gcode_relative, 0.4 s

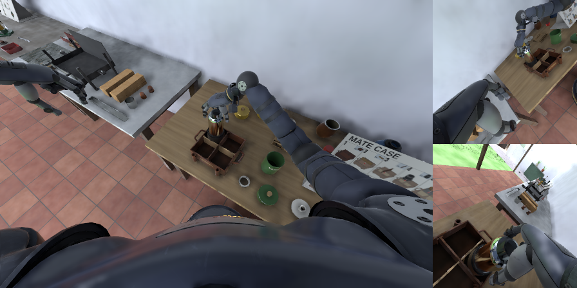R 550 -42 196, 1 0 -100, 40 92 0, 90, tips 15 -6 124, 24 99 125, 6 99 125, -10 40 64, -21 39 57. L 456 390 402, 0 0 -100, -64 77 0, 53, tips 15 -13 125, 24 -80 126, 7 -81 126, -10 -40 66, -22 -39 59. Base. Head -5 60. Camera 117 -5 704, 50 -4 -87, -9 -100 0

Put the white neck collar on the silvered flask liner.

T1 G91 G1 X0.1 Y0.2 Z7.0 A0.0 B0.0 C0.0 S90.2
T1 M100 (ring) 0.1 -0.1 1.2
T1 M100 (little) -0.4 -0.2 1.4
T2 G91 G1 X0.0 Y0.0 Z0.0 A0.0 B0.0 C0.0 S52.9
